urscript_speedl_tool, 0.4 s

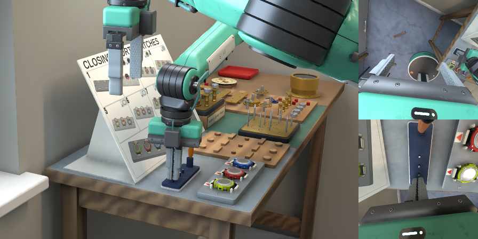R 8 511 1214, -1 100 0, 98 1 -17, 3. L -77 236 955, 0 100 0, 19 0 98, 110. Base. Camera 545, 1 30 95, 100 -4 0

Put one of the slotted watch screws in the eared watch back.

speedl(in_tool([0.000, 0.005, -0.030, 0.00, 0.00, 0.02]), a=5) # right
rq_move(244) # right
speedl(in_tool([0.001, 0.000, 0.001, 0.00, 0.00, 0.00]), a=5) # left
rq_move(0) # left
set_base([0.000, 0.000, 0.000])
